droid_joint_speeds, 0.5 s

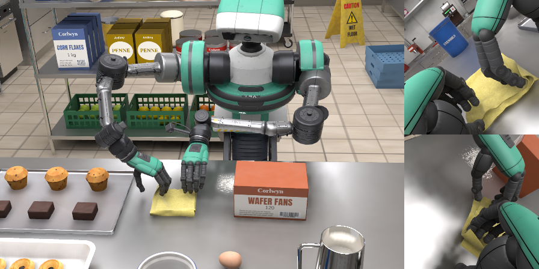R joints -58 120 56 82 141 -74 -88, 506 -296 25, 0 -1 -100, -9 100 -1, 45, tips 15 17 124, 21 77 125, 4 77 125, -13 77 122, -27 79 109. L joints 82 -3 -89 93 13 -91 88, 498 -187 22, 40 -5 -92, -91 9 -40, 20, tips 15 -30 124, 21 -64 125, 4 -65 126, -13 -64 122, -27 -67 109. Torso joints 219. Camera 1702 -12 872, -87 -9 -48, -8 100 -4

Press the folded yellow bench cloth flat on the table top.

[0.00, -0.03, -0.01, -0.03, 0.00, -0.03, -0.04, 0.53, 0.000, 0.000, 0.000, 0.000, 0.000, 0.000, 0.000, 0.000, 0.000, 0.000, 0.000, 0.000, 0.000, 0.000, 0.000, 0.00, 0.00, 0.00, 0.00, 0.00, 0.00, 0.00, 0.76, 0.000, 0.000, 0.000, 0.000, 0.000, 0.000, 0.000, 0.000, 0.000, 0.000, 0.000, 0.000, 0.000, 0.000, 0.000, 0.000]
